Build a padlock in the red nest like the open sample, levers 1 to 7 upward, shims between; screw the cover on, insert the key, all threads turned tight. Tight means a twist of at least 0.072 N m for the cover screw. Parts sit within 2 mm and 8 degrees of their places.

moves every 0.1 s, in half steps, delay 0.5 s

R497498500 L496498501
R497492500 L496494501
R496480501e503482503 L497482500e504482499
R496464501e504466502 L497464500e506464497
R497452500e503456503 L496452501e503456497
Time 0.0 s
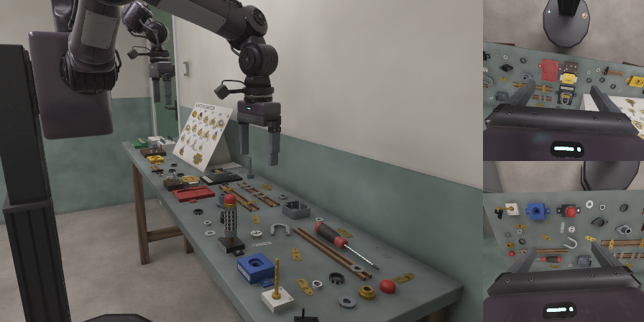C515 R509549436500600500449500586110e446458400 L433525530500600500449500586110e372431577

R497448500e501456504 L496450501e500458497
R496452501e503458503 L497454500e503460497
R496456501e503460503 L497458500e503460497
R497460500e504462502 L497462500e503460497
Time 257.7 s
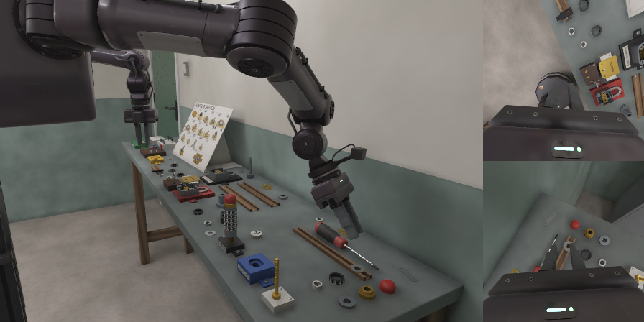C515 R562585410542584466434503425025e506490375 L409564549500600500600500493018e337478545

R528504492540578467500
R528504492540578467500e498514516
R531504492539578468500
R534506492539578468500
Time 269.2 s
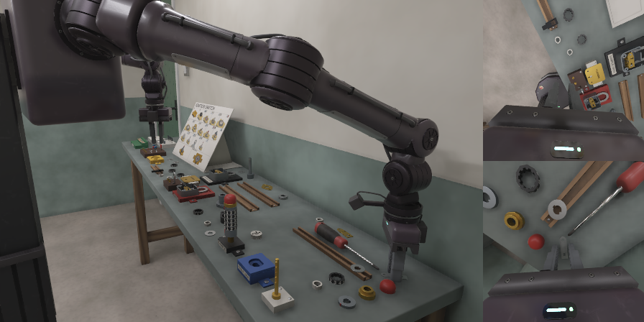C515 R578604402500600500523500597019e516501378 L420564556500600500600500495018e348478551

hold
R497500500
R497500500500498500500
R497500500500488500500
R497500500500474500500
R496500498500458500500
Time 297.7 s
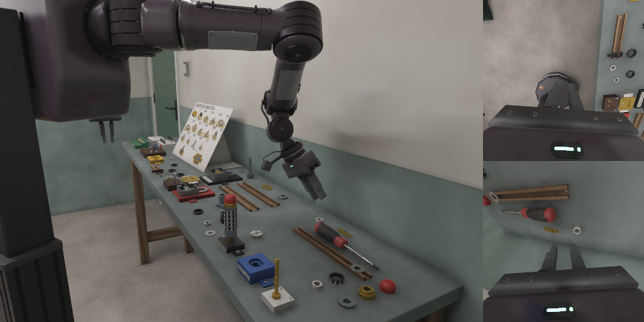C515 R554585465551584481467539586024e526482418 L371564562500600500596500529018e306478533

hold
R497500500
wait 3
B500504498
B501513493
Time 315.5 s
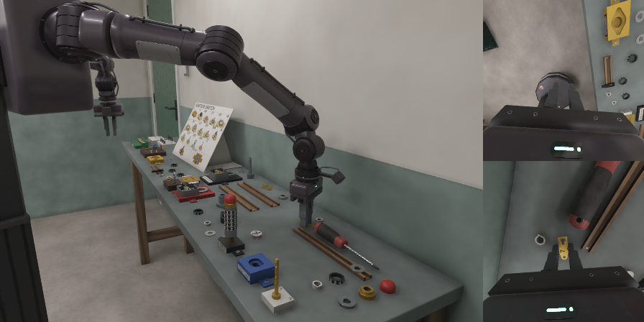C515 R543604463500600500444500417017e488491435 L360564597500600500599500512018e291478581

R499482499
R497460500
R486440505
R473434512500502500500
R450448526500506500500
R428472541500508500500
R412488553499510499500
R402496560497514500500
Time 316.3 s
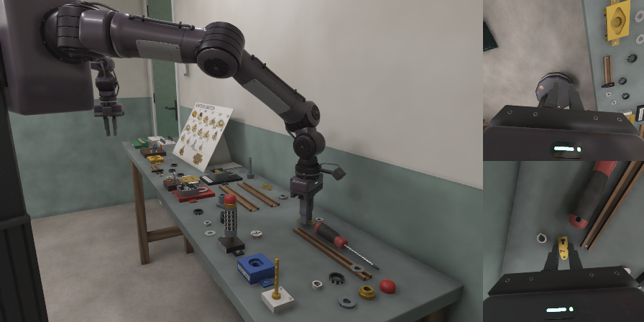C515 R543600463500600500444500417017e488488432 L361564597500600500599500512018e291478581

R398498561499516501500
R398500561500516500500
R398500561500518500500e506502530
R399498560499520499500e507502540
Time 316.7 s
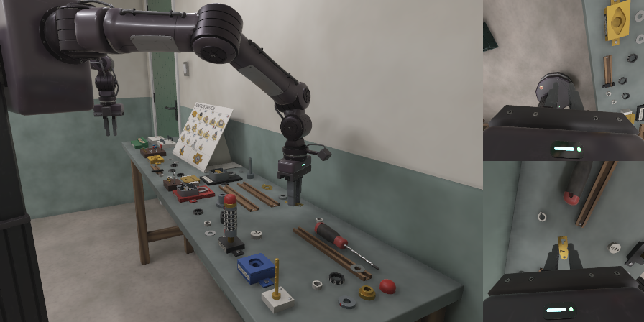C515 R533589469501600500441501419017e487482424 L360564597500600500599500512018e291478581

R399498560499520499500e507510551
R398500558497518500500e507510560
R399500560500518500500
R399498560500518500500
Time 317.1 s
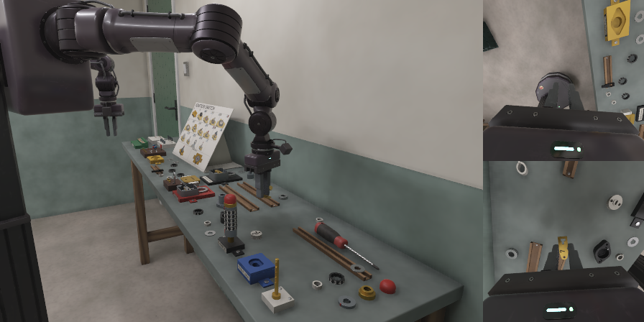C515 R512589483501600499432500427017e487483423 L360564598500600500599500512018e291478581

R399498560499518499500
R399500560499516499500
R407500556500514500500e484518587
R417502549500512500500e481512579
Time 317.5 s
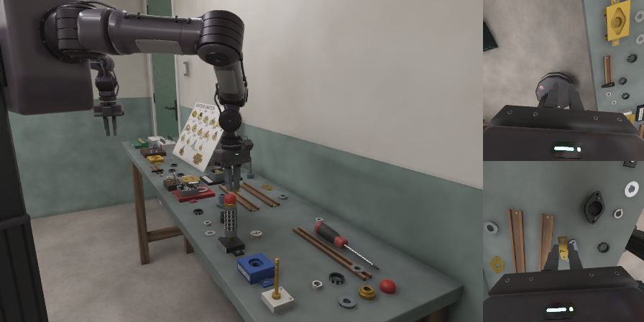C515 R489589497502600497422500437017e488484434 L360564597500600500599500512018e291478581

R435508537500508500500
R453516526500506500500
R474520513
R493518501
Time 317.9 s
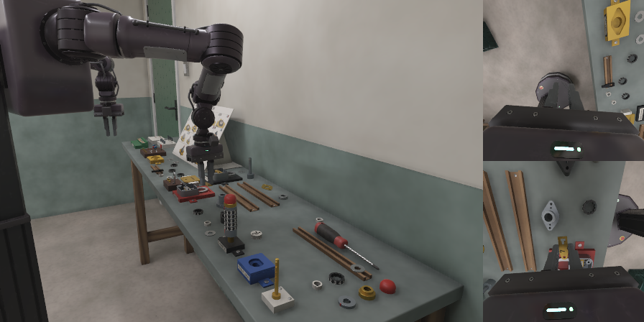C515 R464589512503600496414500449017e487489455 L360564598500600500599500512018e291478581

R500510497
hold
hold
hold
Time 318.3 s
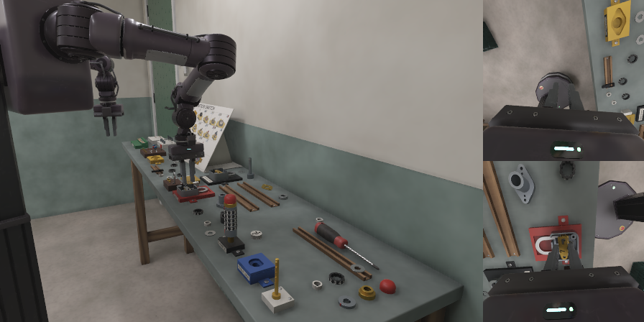C515 R452591520503600495411500454017e484492465 L360564598500600500599500512018e291478581

hold
R502498496
R503498494
hold
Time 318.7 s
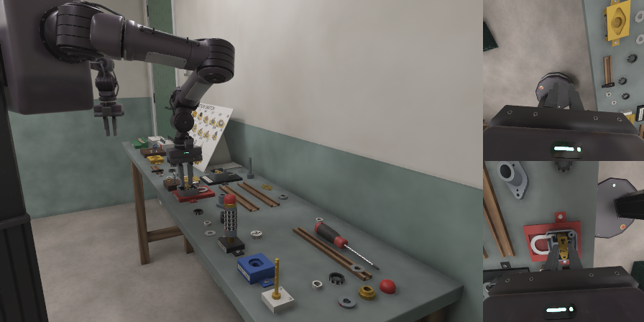C515 R451594520502600496411500455017e483493466 L360564597500600500599500512018e291478581

hold
R500500497
hold
hold
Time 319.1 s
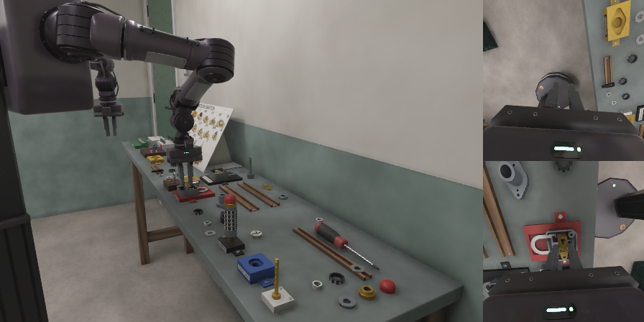C515 R451594520502600496411500455017e483493465 L360564598500600500599500512018e291478581

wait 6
R501504499
R501510499501500501500
R500510497
R500506497
R500504497
hold
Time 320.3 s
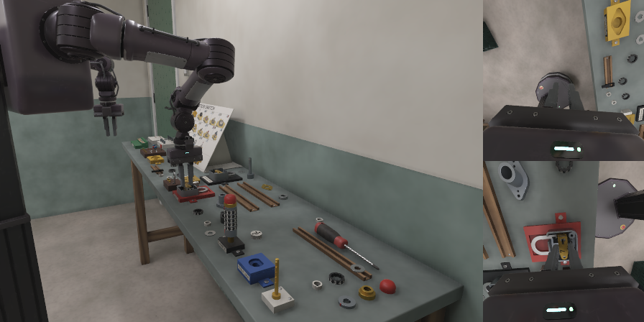C515 R451594520502600496411500455017e483493465 L360564598500600500599500512018e291478581

hold
R500498497
hold
R500498497504500502500
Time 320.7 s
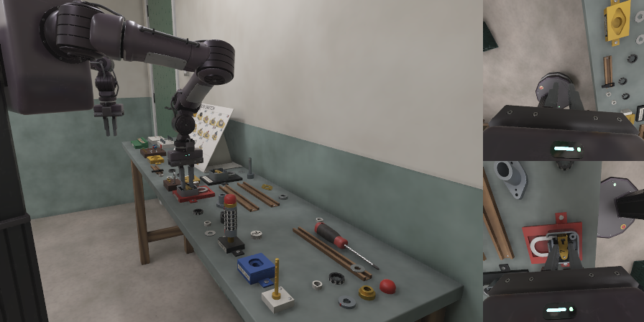C515 R452596520502600496411500455017e483494465 L360564598500600500599500512018e291478581

R500500497508500503500
R500500497507500504500
R500500497
R500500497503498500500
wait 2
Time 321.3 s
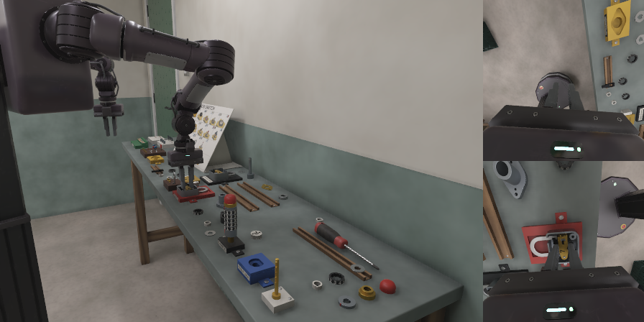C515 R452596520501600497411500455017e483494464 L360564598500600500599500512018e291478581

hold
R500500497500500500510
R500500497500500500505
hold
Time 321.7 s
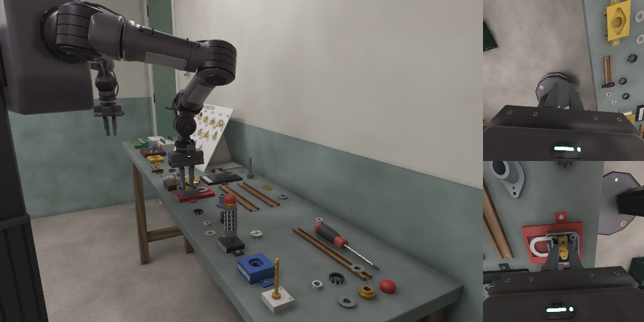C515 R452596520500600501411500454017e484494461 L360564598500600500599500512018e291478581

hold
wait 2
R500498497
hold
hold
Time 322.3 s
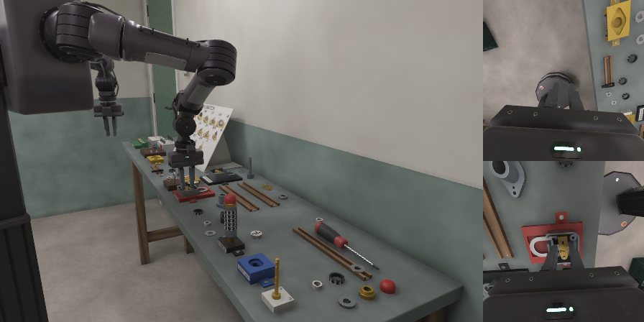C515 R452596520500600501411500454027e484494461 L360564598500600500599500512018e291478581

hold
R500484500500500500540
R500468506500500500540
R495466524500502500540
R493474542500500500540
R494484549500496500540
R493494548500488500531
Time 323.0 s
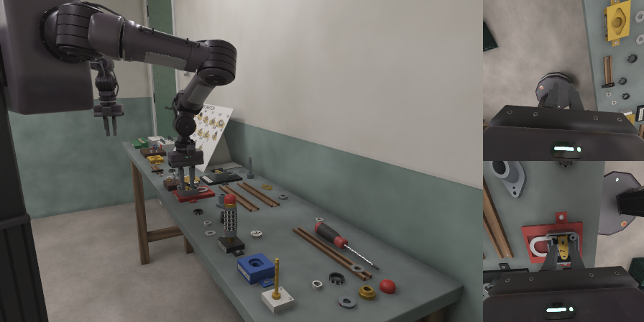C515 R452596520500600501411500454022e484494461 L360564598500600500599500512018e291478581

R493498539500466500500e482490545
R495498532500442500500e483482541
R496498531501422499500e483480538
R496498531501410499500e482480536
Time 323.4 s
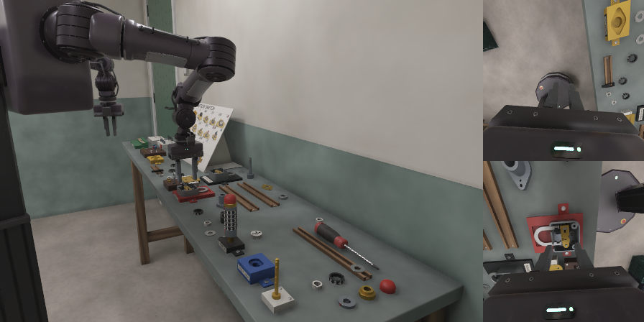C515 R451590527500600501411500454058e482492468 L360564598500600500599500512018e291478581

R496498531500406500500e478478540
R496498531500406500500e478478538
R496500528500412500500e476482536
R497498525500422500500e475482538
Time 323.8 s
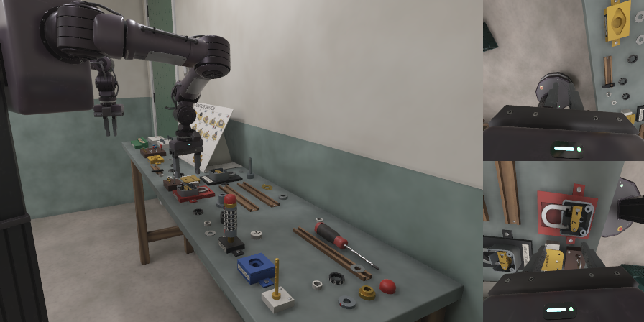C515 R450589536500600500426500433076e480490475 L360564598500600500599500512018e291478581

R495498524501436499500
R497500520501450499500
R500498514500468500500
R498498510500482500500
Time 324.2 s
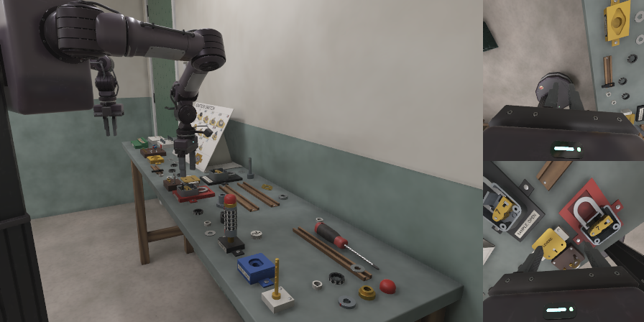C515 R449589543500600500487500401082e475485483 L360564598500600500599500512018e291478581

R498498504500492500500
hold
hold
hold
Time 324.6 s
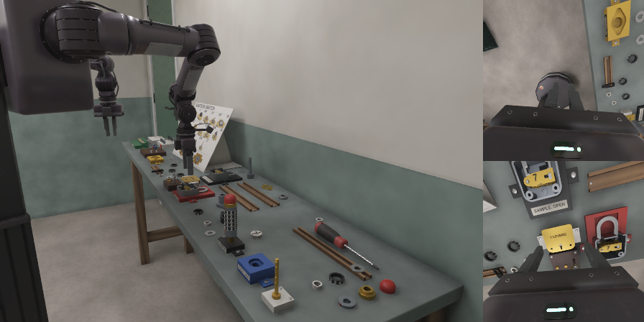C515 R448590550500600500540500408082e470481490 L360564598500600500599500512018e291478581

hold
hold
R500500494
hold
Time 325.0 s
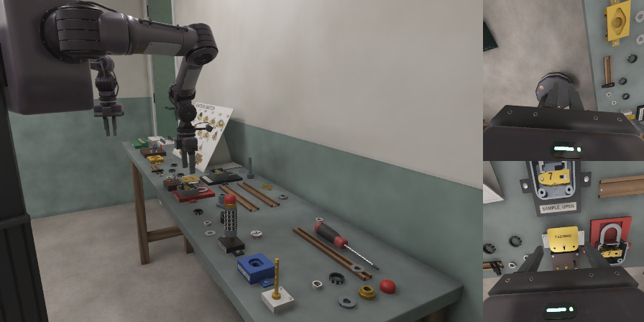C515 R448589551500600500545500410082e469481491 L360564598500600500599500512018e291478581

hold
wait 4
R499514499501498501500
R499530499
R500534497
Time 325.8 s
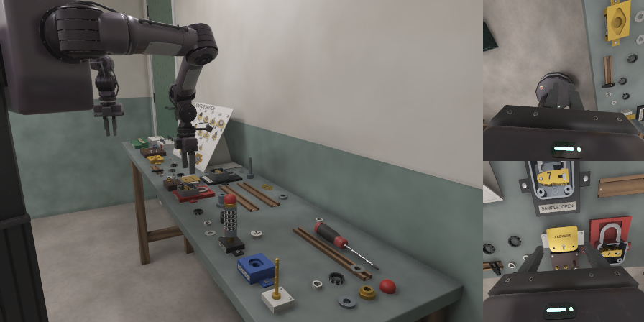C515 R448590551500600500544500410082e470481491 L360564598500600500599500512018e291478581

R501532499
R501522499501500499500
R499512496
R500504497
R500502497
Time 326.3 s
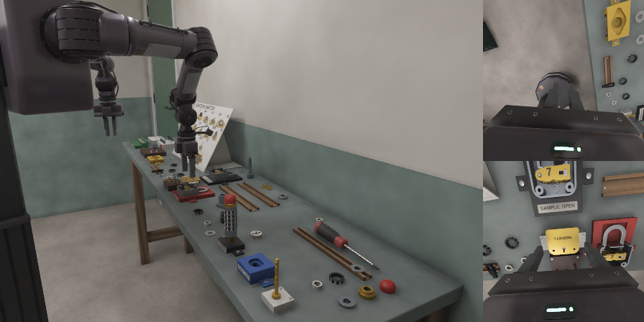C515 R448595551499600500545500411082e469485491 L360564598500600500599500512018e291478581

hold
hold
R500502497500500500460
R500502497500500500460
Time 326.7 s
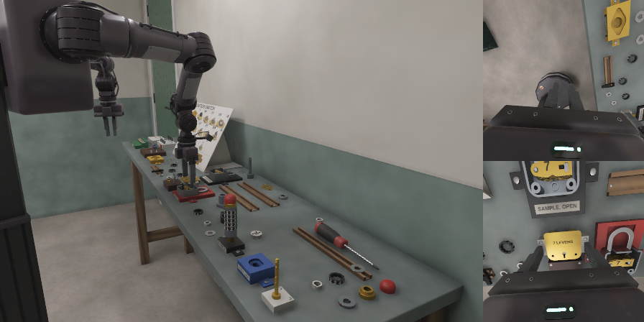C515 R448598551500600500545500411082e468487492 L360564598500600500599500512018e291478581

R500502497500500500460
hold
R500502494500500500460
R500502494500500500490
R500502494500500500490
R500502494500500500490
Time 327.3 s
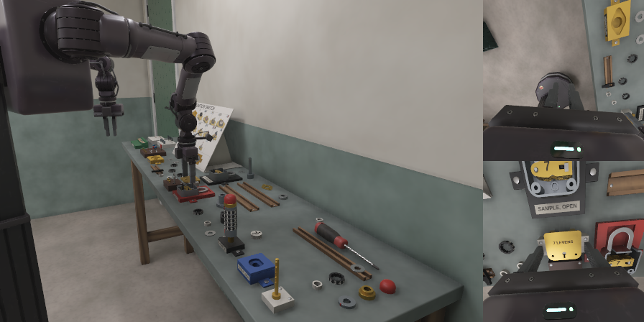C515 R448598551500600500545500411077e468487492 L360564598500600500599500512018e291478581

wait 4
R500484494
R500466494
R502442496
R499430490
R502434479e519458482
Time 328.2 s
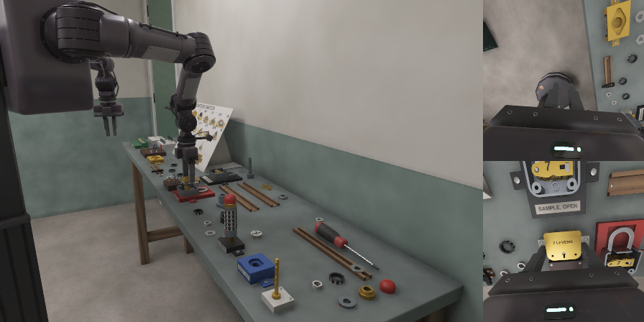C515 R448598551500600500545500411069e468487492 L360564598500600500599500512018e291478581

R502450465e520464475
R506470442e532474458
R508484424e537484446
R508494412e537490440
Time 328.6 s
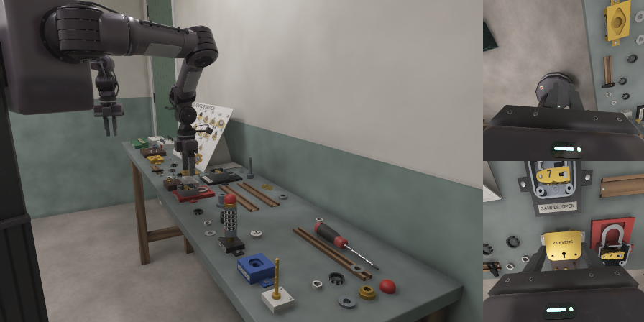C515 R448589551500600500545500411069e470483490 L360564598500600500599500512018e291478581

R507502408500500500500e534496437
R505512421e525504448
R504526441e516512465
R502536465e506518489
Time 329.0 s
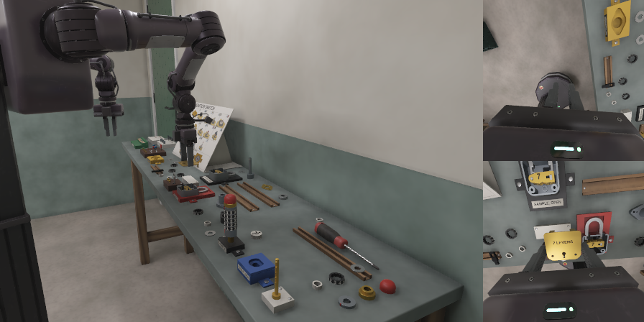C515 R449580539500600500545500411069e478474480 L360564598500600500599500512018e291478581

R502542482
R502534493
R499522496
R500508497
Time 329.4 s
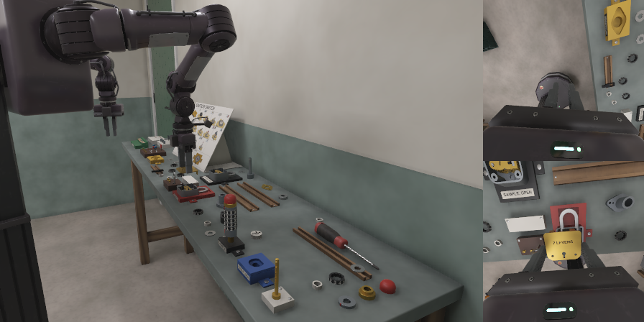C515 R450582523500600501545500411069e483474470 L360564597500600500599500512018e291478581

hold
hold
R500498497
hold
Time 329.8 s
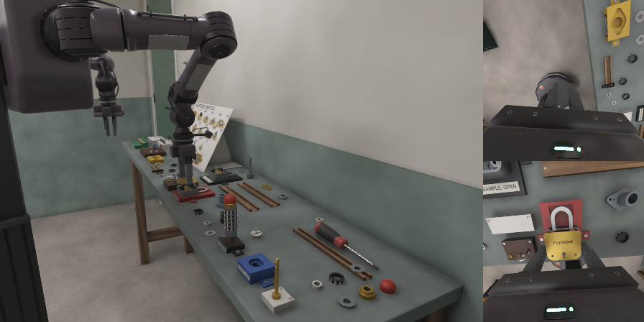C515 R451590520500600500545500411069e484478468 L360564598500600500599500512018e291477581

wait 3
R500504497
R500508497
R500508497
R499504499
R499502499
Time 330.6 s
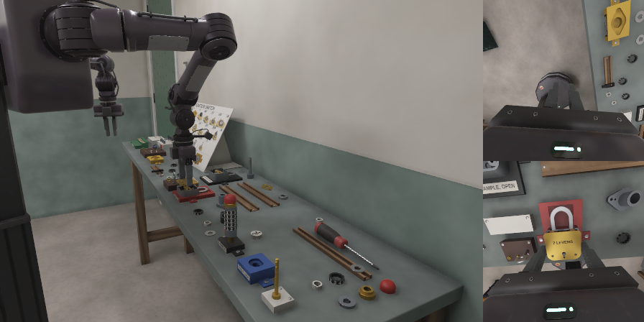C515 R451591520500600500545500411069e483479468 L360564598500600500599500512018e291477581

R500500497
hold
hold
R500506497
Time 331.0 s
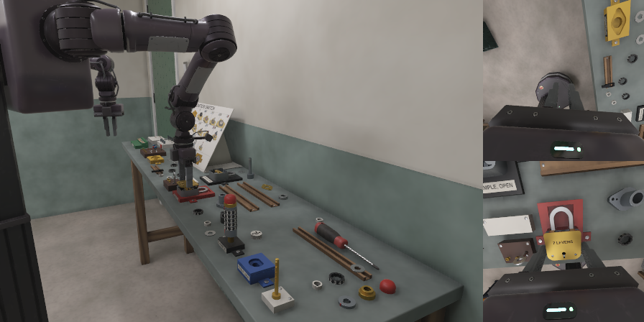C515 R451592520500600500545500411069e483480469 L360564598500600500599500512018e291477581

R500512497
R500512497
R500508497
hold
hold
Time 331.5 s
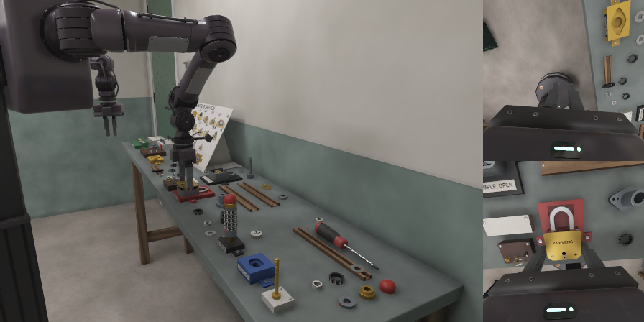C515 R451593520500600500545500411069e483480469 L360564598500600500599500512018e291477581

R500500497500500500512
hold
hold
hold
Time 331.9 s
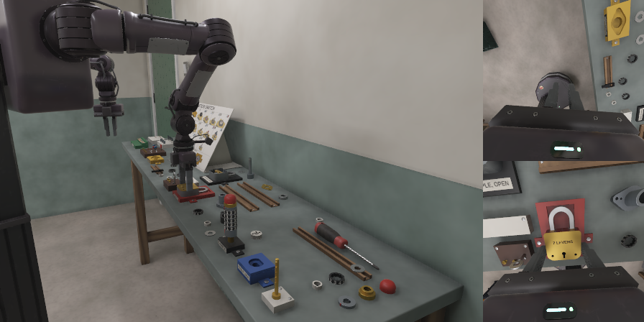C515 R451595520500600500545500411069e483482469 L360564598500600500599500512018e291477581

hold
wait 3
R500480497500500500460
R499460499500498500460
R497448503500496500460
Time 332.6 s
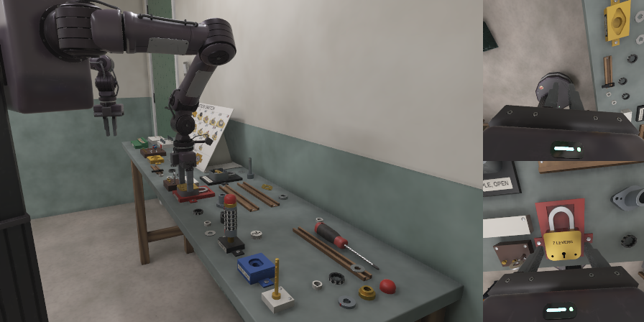C515 R451596520500600500545500411081e483482469 L360564598500600500599500512018e291477581

R490444507500492500500
R481452521500474500500e491466520
R472466532500454500460e479470542
R466482540500436500460
R462492547500424500500
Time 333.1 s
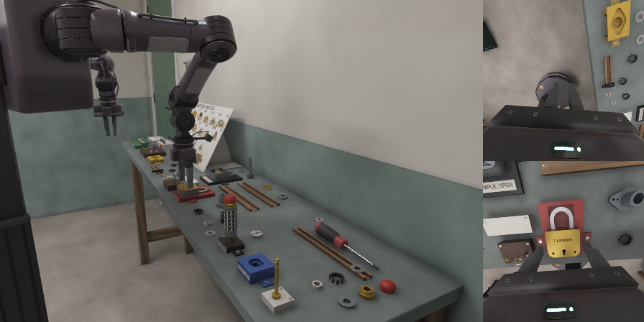C515 R451591520500600500546500411081e483479469 L360564598500600500599500512018e291477581

R461498546500418500500
R464498543501416501500
R464498543501416501500e456482553
R464500543501418499500
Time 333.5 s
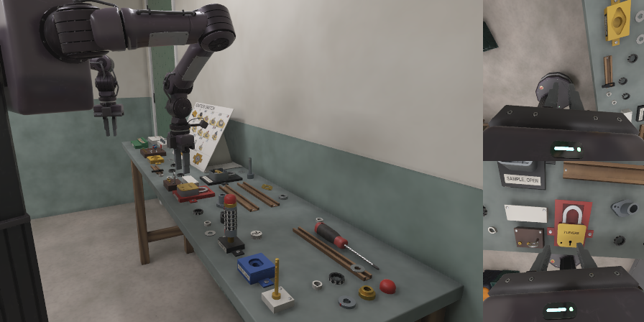C515 R447581525500600500563500422044e481472472 L360564597500600500599500512018e291478581

R465504542501426499500
R466512537500436500500
R475524526500450500500
R487530515501464501500
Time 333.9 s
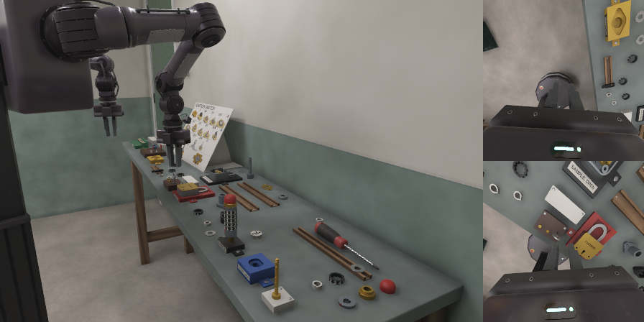C515 R437581537500600500598500480018e471468488 L360564598500600500599500512018e291478581

R496526504501480501500
R499518499
R500510494
hold
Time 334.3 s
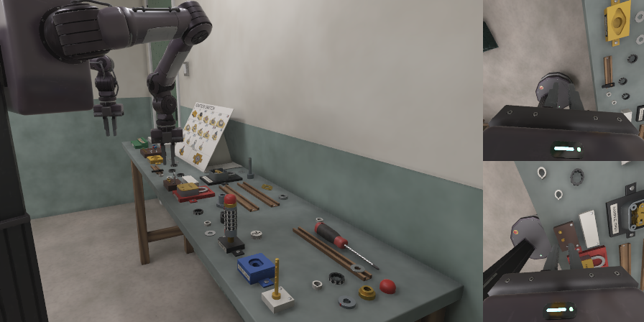C515 R431582545500600500596500529018e464467495 L360564598500600500599500512018e291478581

hold
hold
hold
hold
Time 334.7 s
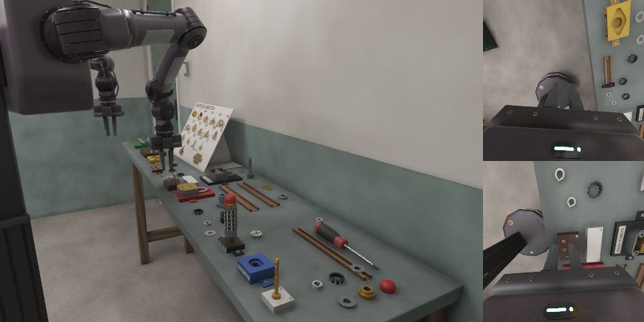C515 R429588548500600500589500545018e460470499 L360564598500600500599500512018e291478581

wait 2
R501514499
R501530499
R501534499
R500530497
R500522497
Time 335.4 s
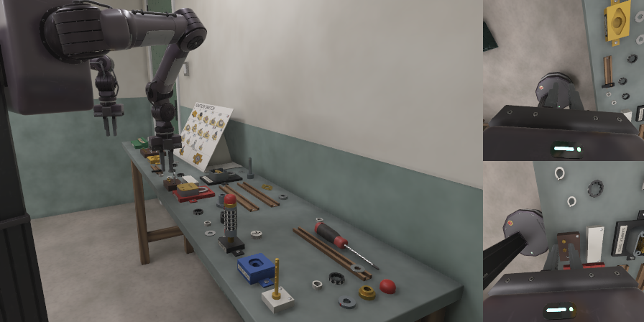C515 R429588548500600500589500545018e461471499 L360564598500600500599500512018e291478581

R500514497
hold
hold
hold
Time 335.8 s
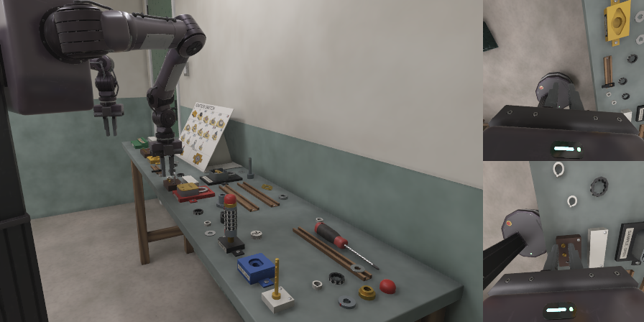C515 R429594548500600500589500545018e460474500 L360564598500600500599500512018e291478581

R500498497500500500481
hold
hold
hold
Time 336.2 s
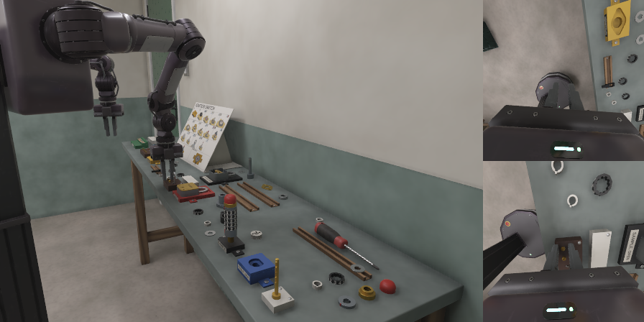C515 R429597548500600500589500545018e459477500 L360564598500600500599500512018e291478581

hold
hold
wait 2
R499482496
R499462496
